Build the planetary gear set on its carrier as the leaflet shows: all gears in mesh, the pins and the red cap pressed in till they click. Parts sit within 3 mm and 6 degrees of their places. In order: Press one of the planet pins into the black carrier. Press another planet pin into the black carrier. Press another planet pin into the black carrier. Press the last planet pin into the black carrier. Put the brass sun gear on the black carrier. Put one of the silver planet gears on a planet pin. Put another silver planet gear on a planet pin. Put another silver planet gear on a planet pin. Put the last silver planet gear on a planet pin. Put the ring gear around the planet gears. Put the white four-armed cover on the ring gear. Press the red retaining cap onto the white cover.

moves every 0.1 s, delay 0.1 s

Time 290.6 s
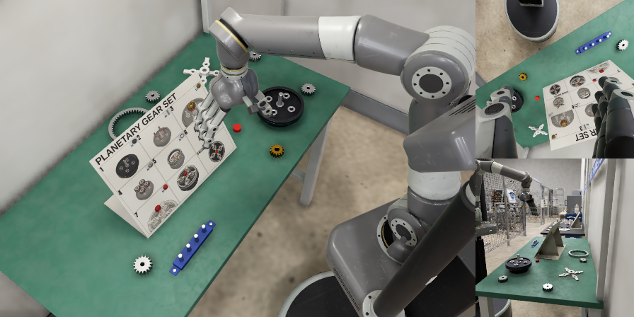C555 R499716432500600500409500458152t500408676i530590678m500590678r470590678e583626386

hold
Ri500503499r500503499
Ri500513494r500513494
Ri500520490r500520490
Ri500527483r500527483
Ri500521485r500521485
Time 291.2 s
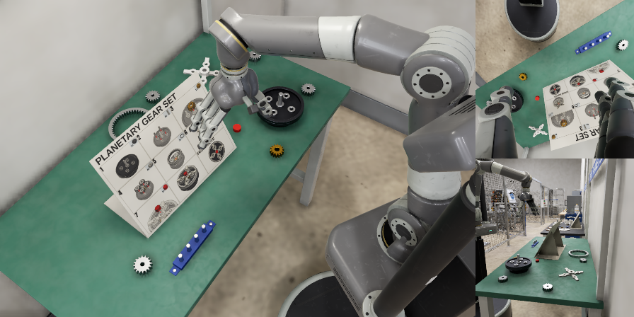C555 R499716432500600500409500458152t500408676i530606671m500590678r470606671e583626386

Ri500513490r500513490
Ri500507494r500507494
hold
Rt500501500m500499500
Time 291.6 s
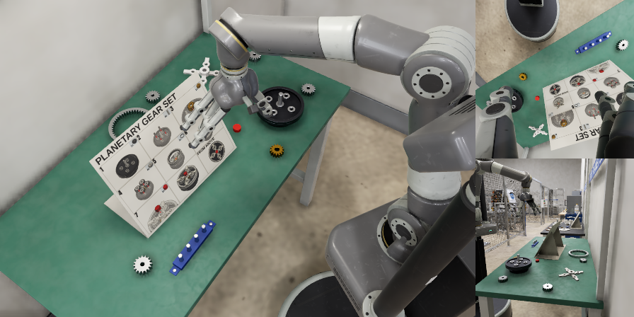C555 R499716432500600500409500458152t500407676i530624658m500590678r470624658e583626386

R499502498t500509500m500491500
R498505496t500512500m500488500
R496509493500501500500t500511499m500489499
R494513490t500509499m500490499
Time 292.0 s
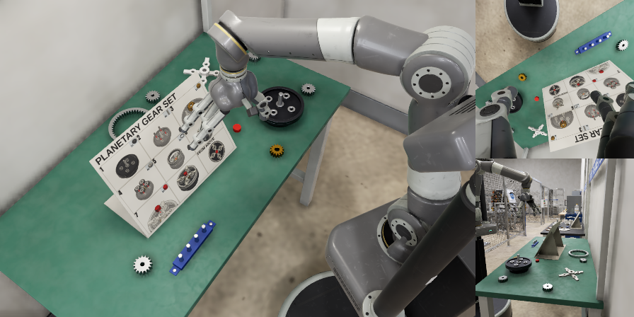C555 R498718431500600500409500459139t500417676i530625657m500579679r470625657e583626386

R493516488500502500500t500507500m500489500
R492519486500504500500t500507500m500488500
R490520485500505500500t500507500m500488500
R490521484500505500500t500507500m500488500
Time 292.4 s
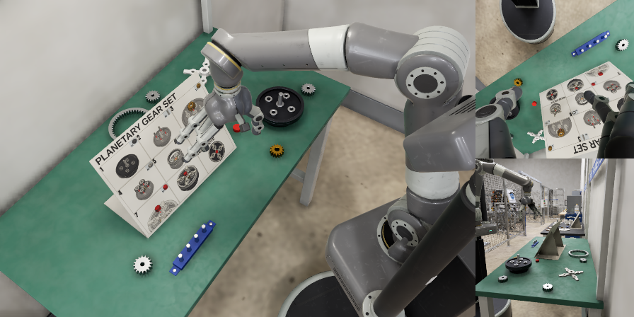C555 R495726426500600500407500463116t500426676i530625657m500565678r470625657e580627387

R490522483500505501500t500508500m500488500
R491522483500505501500t500508499m500488500
R491521484500505500500t500509500m500488500
R490521484500505500500t500509500m500488500
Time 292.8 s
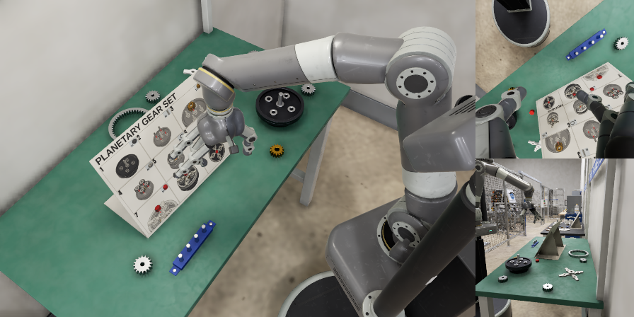C555 R490735418500600500404500471092t500435676i530625657m500551678r470625657e576628388

R490522484500505501500t500510500m500488500
R491522484500505501500t500510500m500488500
R491522484500505501500t500510500m500488500
R490522485500505500500t500511500m500488500
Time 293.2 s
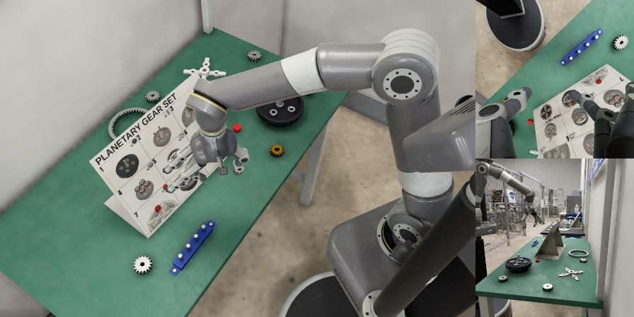C555 R486745411500600500402500479067t500445676i530625657m500536678r470625657e571630389

R491523484500505500500t500511500m500495500
R491523485500505501500t500512500m500495500
R491523485500505501500t500512500
R491523485500505501500t500512500
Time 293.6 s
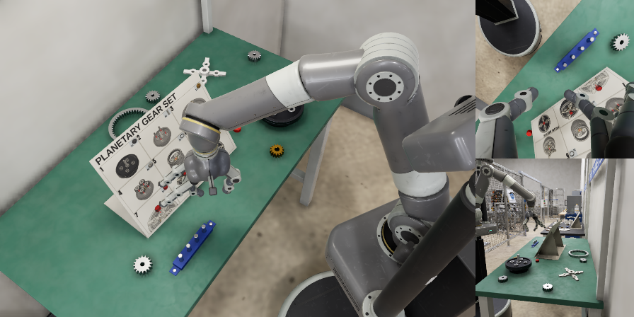C555 R481755404500600500401500487046t500458676i530625657m500527678r470625657e564633391

R492523486500505500500t500512500
R493523487500505500500t500506498i500498502m500490497r500498502
R493522489500504501500t500504500i500500501m500499500r500500501
R495521491500504501500t500505499i500499501m500494499r500499501
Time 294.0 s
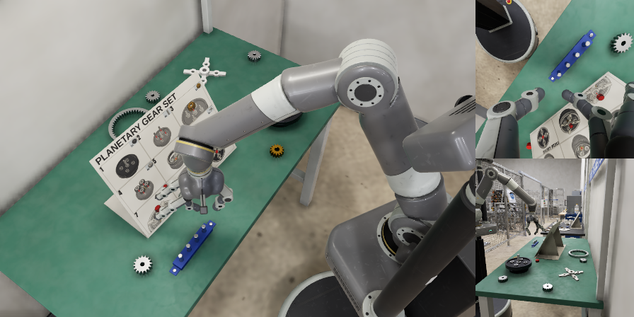C555 R478766398501600500400501494028t500470675i530624657m500521677r470624657e557637392

R496518493t500511497i500495504m500488496r500495504
R497515496500501501500t500501500i500501499m500504501r500501499
R499512498i500505496r500505496
R500509499i500505496r500505496
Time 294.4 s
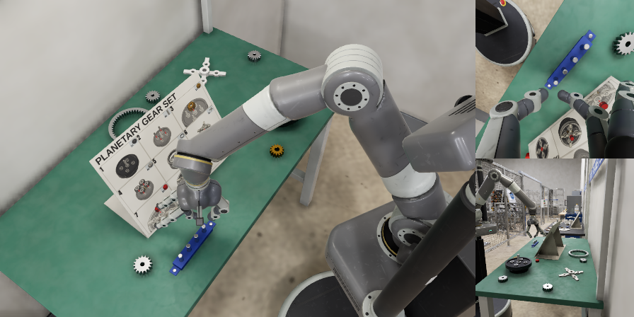C555 R476774396500600500400500498020t500475675i530620661m500519676r470620661e552640392

R500505500500500500500t500498501i500503497r500503497
hold
R501500500
Ri500503497r500503497
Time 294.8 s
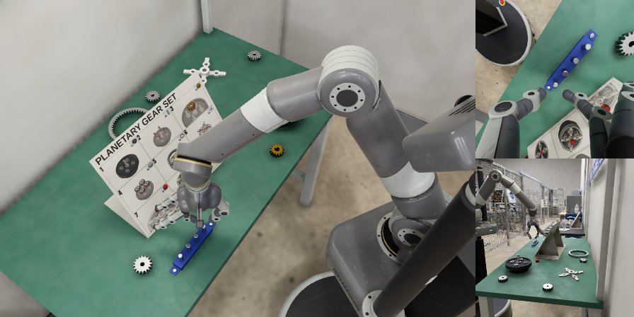C555 R476776396500600500400500498030t500472676i530622659m500525678r470622659e550642393

Ri500503497m500499500r500503497
R499504499t500505500m500495500
R498510498
R498516498t500505500m500495500
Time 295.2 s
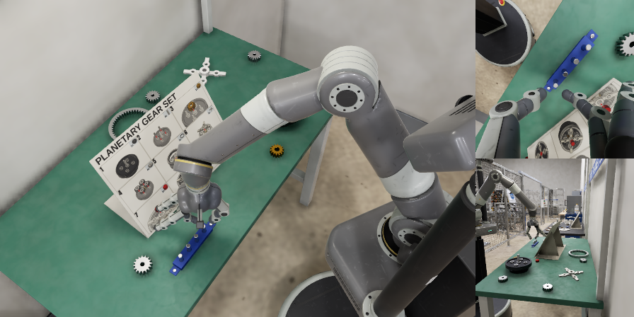C555 R476777395500600500400500498025t500474676i530621660m500523678r470621660e550642393

R498520498t500505500m500495500
R500520499t500505500m500495500
R500515500t500505500m500495500
R501508500t500505500m500495500
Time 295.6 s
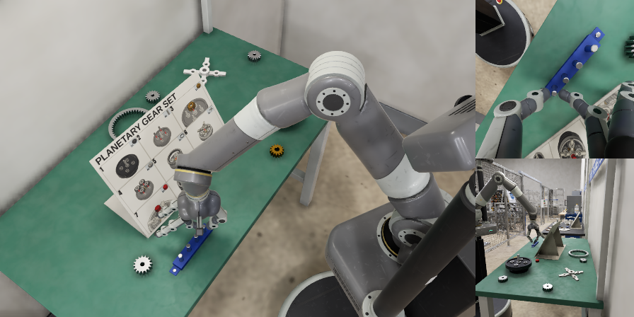C555 R475785395500600500400500498014t500480676i530621660m500517678r470621660e545646394

R500503500t500505500m500495500
Rt500501500m500499500
Rt500502499i500502498m500495498r500502498
Rt500505498i500498502m500490496r500498502
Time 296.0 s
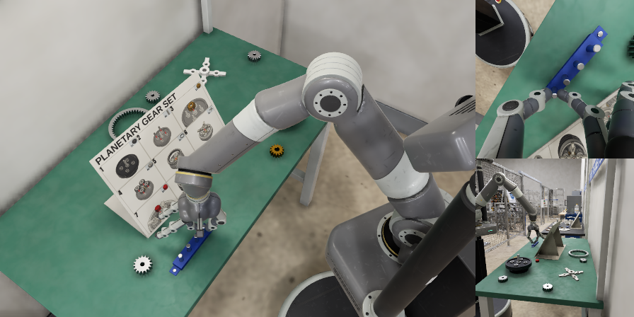C555 R475787395500600500400500498009t500483676i530621660m500515679r470621660e544647394

Ri500494505m500491496r500494505
Rt500506498i500492506m500491496r500492506
Ri500492506r500492506
Ri500494504m500491497r500494504
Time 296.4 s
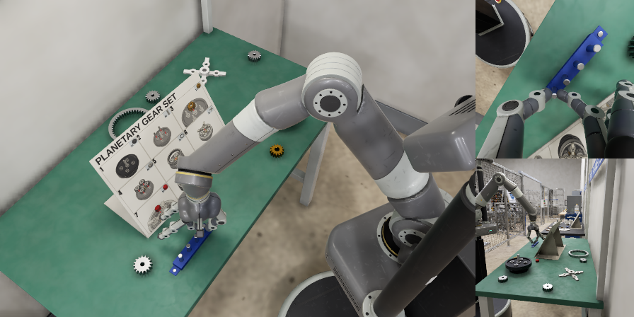C555 R475787395500600500400500498007t500483676i530614666m500513678r470614666e544647394

R500493500i500494504r500494504
R500483500
R505474508i500494503r500494503
R511470519
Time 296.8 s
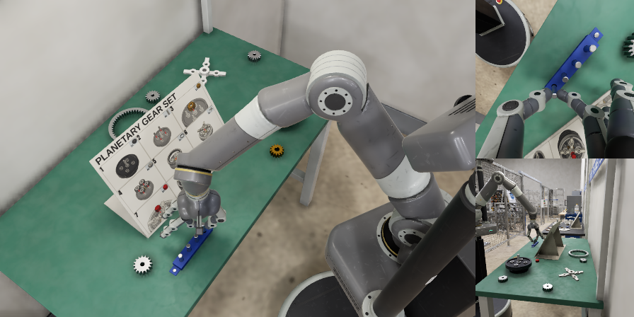C555 R475782395500600500400500498007t500483676i530607670m500513678r470607670e546645393

R517472530i500496502r500496502
R521478538i500494503r500494503
R523484542
R524487543500501499500
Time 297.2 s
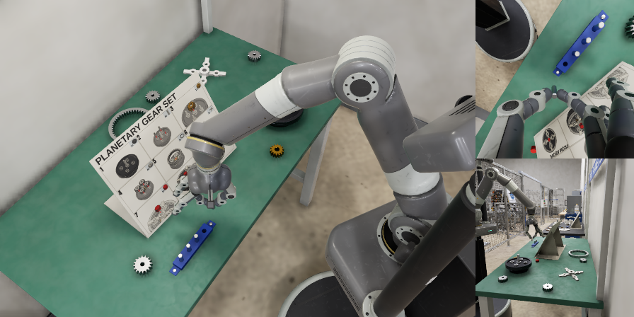C555 R483771409499600500400499498007t500483676i530600674m500513678r470600674e557638395

R524489543i500496502r500496502
R524489544
R524490544
R525491544
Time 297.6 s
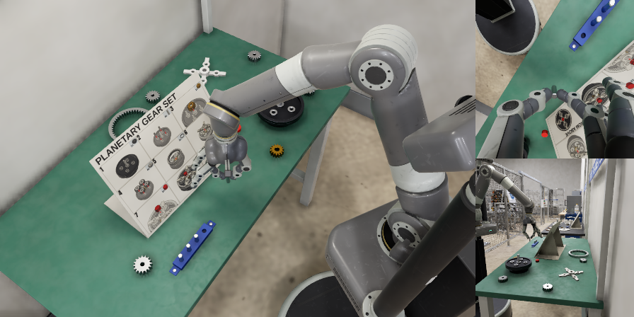C555 R494766428500600500400500498007t500483676i530596676m500513678r470596676e565636400

R524491544
R524491544500501500500
R525491544
R524491544
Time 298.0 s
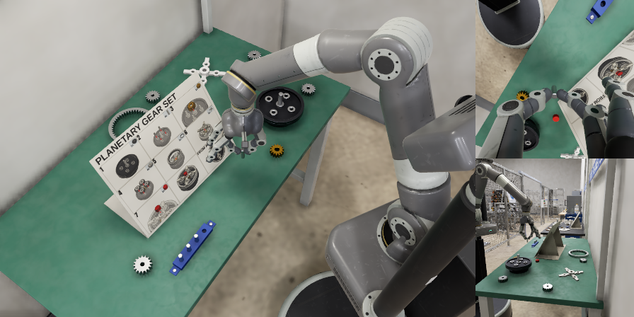C555 R505762448500600500400500499007t500483676i530596676m500513678r470596676e572635404

R524491544
R524491544
R525491544
R525491543
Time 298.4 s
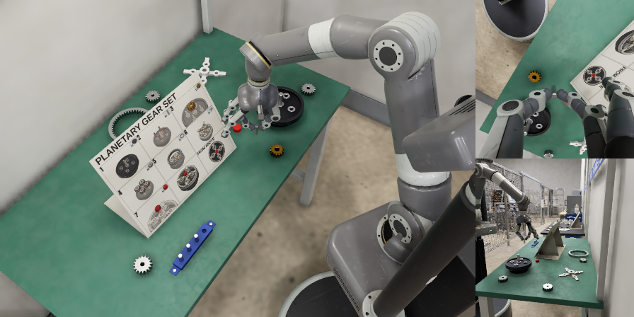C555 R516758467500600500400500499007t500483676i530596676m500513678r470596676e577636410

R524491544
R524491544
R524493544500501500500
R525494544
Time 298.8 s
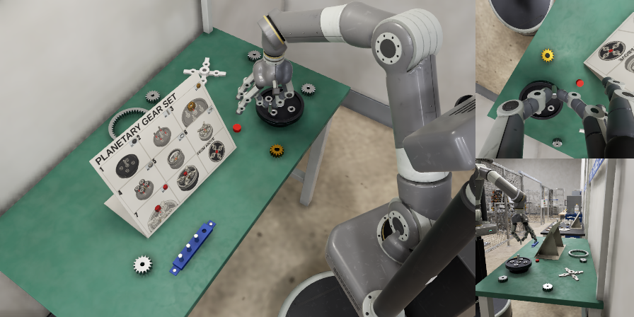C555 R526754487500600499400500499007t500483676i530596676m500513678r470596676e580639417

R525499544
R524503544
R523511542
R522521539501501500500
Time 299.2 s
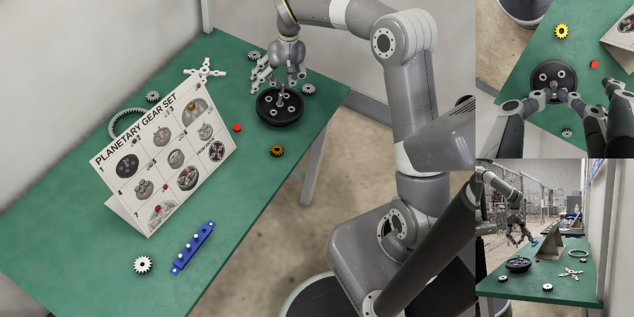C555 R537754506500600499400500500007t500483676i530596676m500513678r470596676e583646427

R517530529
R510535518
R503531508
R501523502
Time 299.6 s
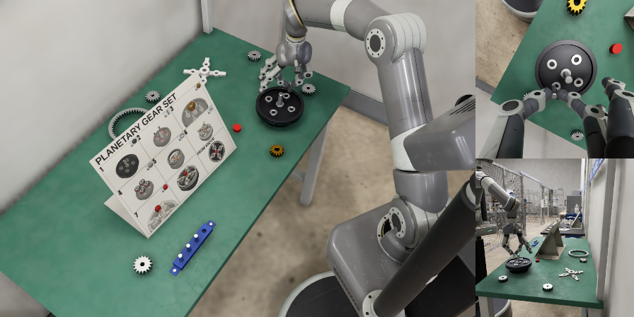C555 R544767517500600499400500501007t500483676i530596676m500513678r470596676e584656437

R500513500
R500505499
hold
hold
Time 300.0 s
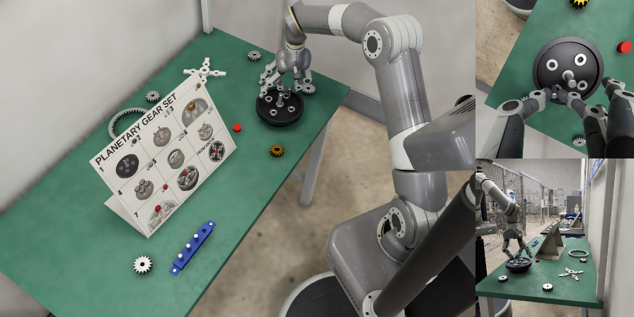C555 R544772518500600500400500501007t500483676i530596676m500513678r470596676e583658439

R499499501
R497499504
R496499506501499500500
R496500506
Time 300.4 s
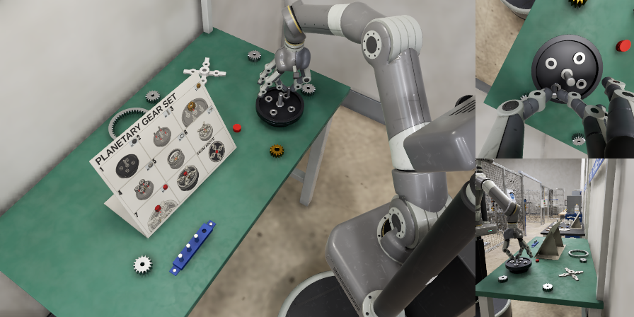C555 R543772519500600500400500501007t500483676i530596676m500513678r470596676e583659440

R496500505
R498500503
hold
hold
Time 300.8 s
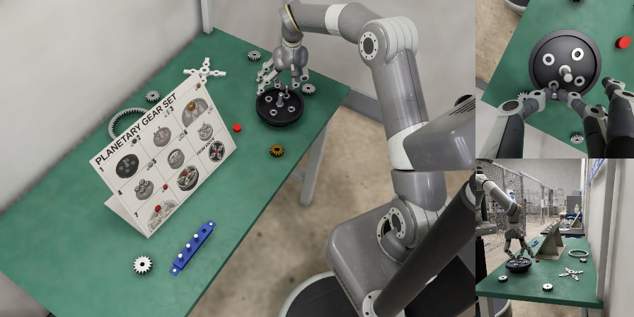C555 R542772521500600501400500500007t500483676i530596676m500513678r470596676e582660441

R500502500
R500505500
R501506499
R501505499
R501504500
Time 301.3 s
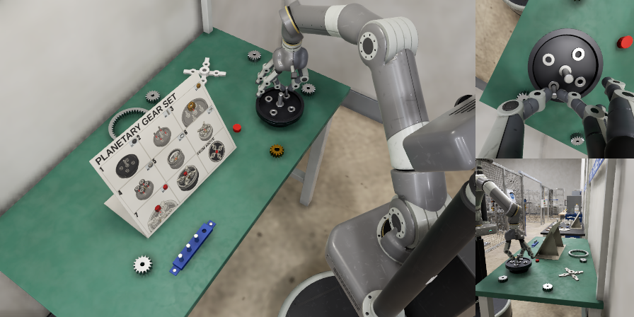C555 R542774520500600501400500500007t500483676i530596676m500513678r470596676e582661441

R501503500
R501502500
hold
hold
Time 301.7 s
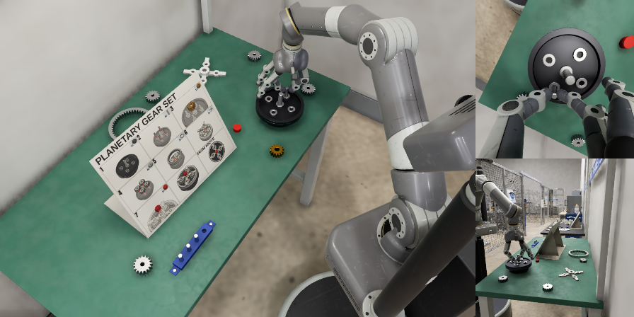C555 R542775520500600501400500500007t500483676i530596676m500513678r470596676e582661441

R501502500t500511496i500503498m500483493r500503498
Rt500517492i500504498m500474486r500504498
R501504500t500520491i500502499m500469484r500502499
R501505500t500520491i500499500m500469484r500499500
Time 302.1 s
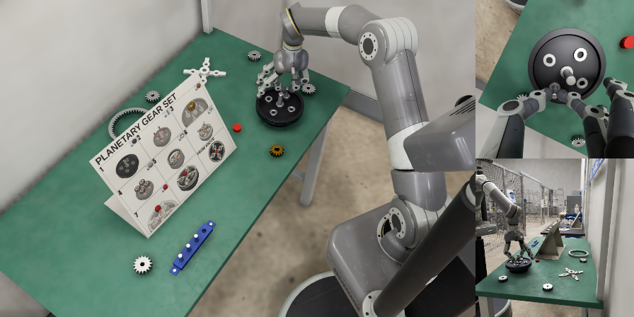C555 R542775520500600501400500500005t500484675i530598675m500513678r470598675e582661441

R501506500i500497501r500497501
R501508500
R501509500i500498501r500498501
R501510499
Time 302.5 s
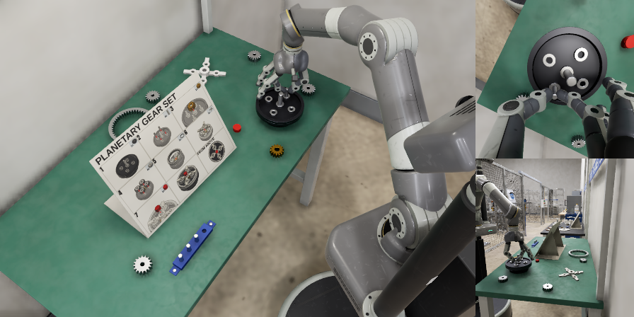C555 R542776521499600501400499500005t500485675i530596675m500513678r470596675e582662442

hold
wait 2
R500503500t500510496m500484493
R500500500t500499500m500499500
R500499500t500499500m500501500
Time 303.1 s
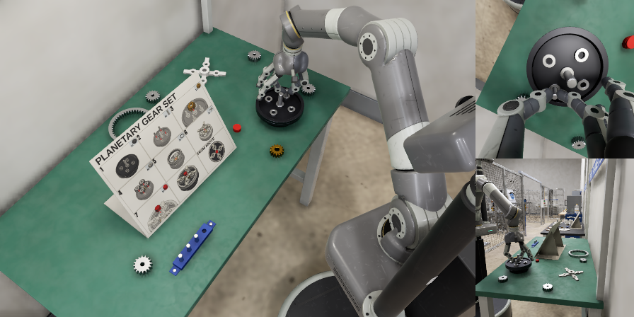C555 R542777520500600501400500500005t500485675i530595676m500513678r470595676e582662442

R500497500t500497500m500502500
R500488500t500497500m500503500
R500476500499500499500t500492500i500509496m500508500r500509496
R498462497t500491500i500517491m500510499r500517491
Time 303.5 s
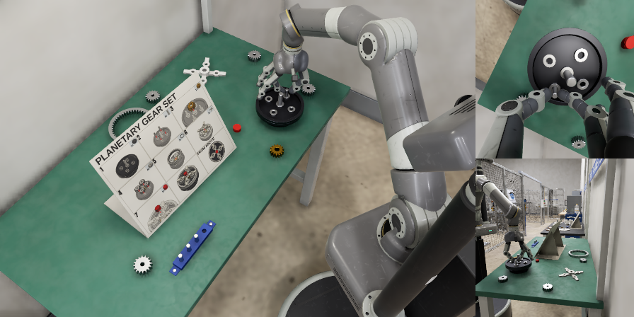C555 R542775520500600501400500500011t500482675i530595676m500516678r470595676e582661441

R495455492i500517490m500507500r500517490
R489456481i500516489r500516489
R483464469i500514489r500514489
R478476460i500511492r500511492
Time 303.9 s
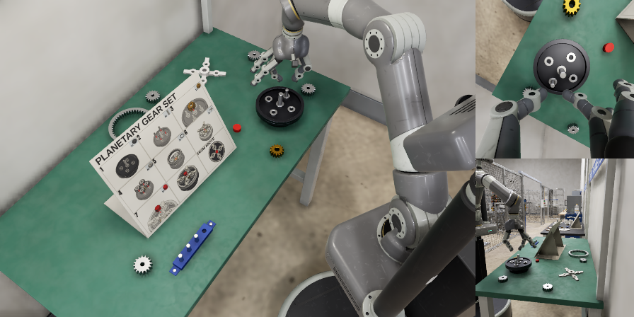C555 R540757516500600500400500500028t500473675i530613666m500525678r470613666e582653434

R475487454
R475496453i500503498r500503498
R475501453
R475505453
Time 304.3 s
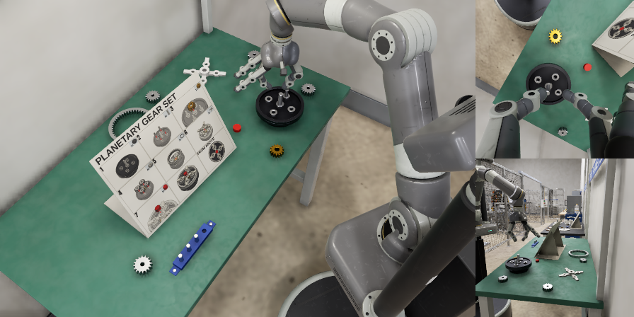C555 R530750497500600500400500500029t500473675i530624657m500525678r470624657e581643422

R474507453
R474508452
R475508453i500501499r500501499
R475508453499499500500
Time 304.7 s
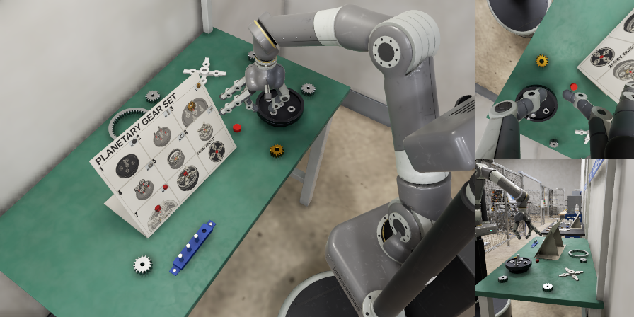C555 R518753476501600500400501500029t500473675i530624658m500525678r470624658e578637413

R475508453
R475509453
R475509453i500502498r500502498
R475508453
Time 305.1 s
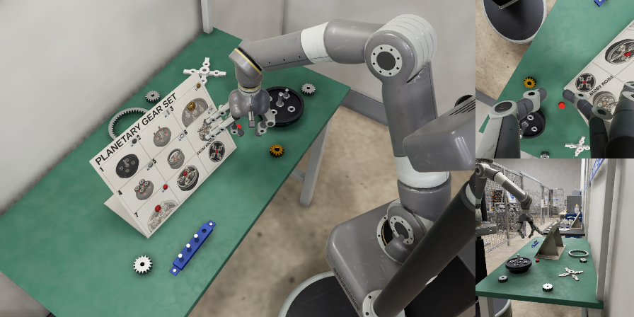C555 R507757455501600500400501499029t500473675i530623658m500525678r470623658e574635406

R475508453
R475508453500499501500
R475509453
R475509453
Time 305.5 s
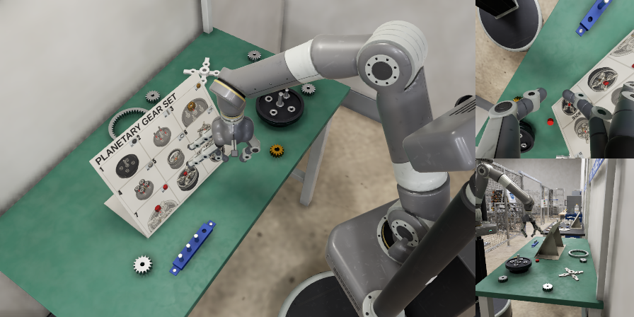C555 R496761434501600500400501499029t500473675i530623659m500525678r470623659e569635400

R475508453
R475508454
R475510454
R475512454
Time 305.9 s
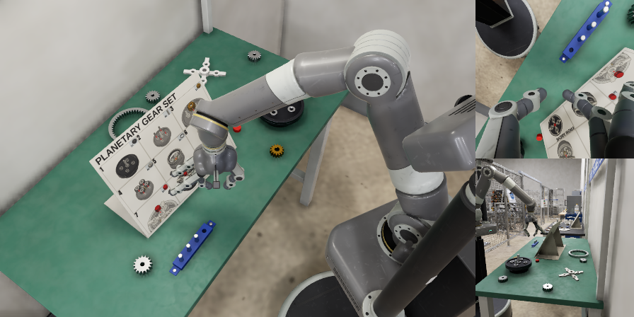C555 R485765414500600500400500498029t500473675i530623659m500525678r470623659e561636396

R476513455
R478515459
R482517465
R488517477
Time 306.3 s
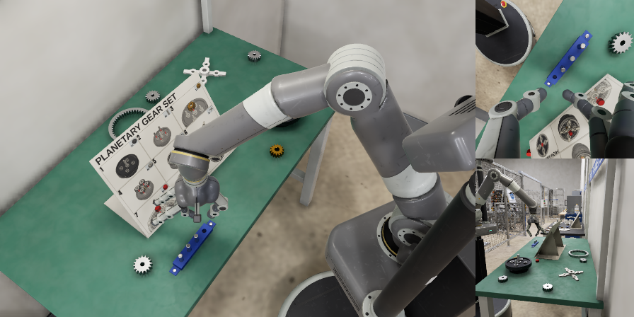C555 R474771394501600500400501499029t500473675i530623659m500525678r470623659e551640391

R494515489
R499509496
hold
hold
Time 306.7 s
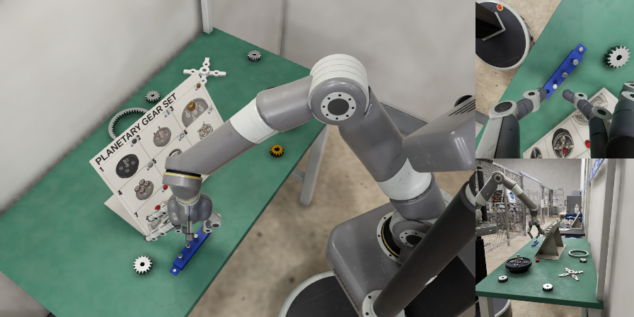C555 R471777387501600500400501498029t500473675i530623659m500525678r470623659e546644390

hold
R499506502t500503501i500502498m500496500r500502498
R498513502t500504501m500495500
R498519501t500504500m500495500
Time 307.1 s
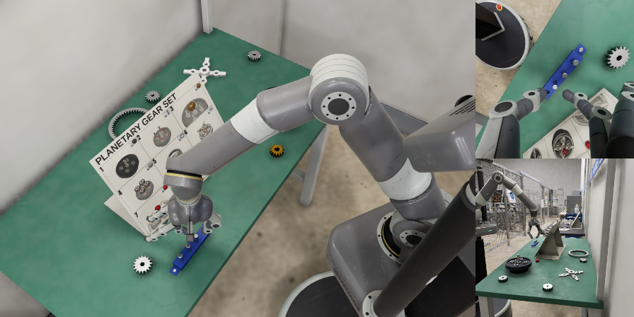C555 R471778387500600500400500498028t500473676i530623659m500524678r470623659e545644390

R499521500t500505500m500495500
R500517500t500505500m500495500
R501512501t500505500m500495500
R501506501t500505500m500495500
